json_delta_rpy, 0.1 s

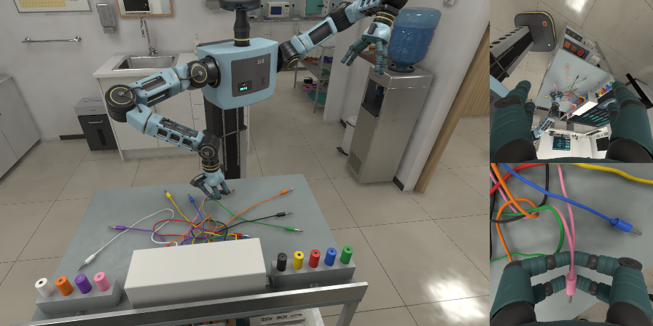R 299 -320 40, 0 0 -100, -98 -19 0, 0, tips 19 -5 107, 19 6 108, -19 10 107, -19 -12 107. L 452 227 466, -1 -40 -91, 100 -3 0, 112, tips 19 66 131, 19 -66 131, -19 -66 131, -19 66 131. Base. Camera 991 -684 734, -66 49 -57, 60 80 -1

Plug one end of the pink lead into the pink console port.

{"right": {"position": {"x": 0.6, "y": -0.7, "z": 7.0}, "rotation": {"roll": 0.0, "pitch": 0.0, "yaw": -2.5}}}
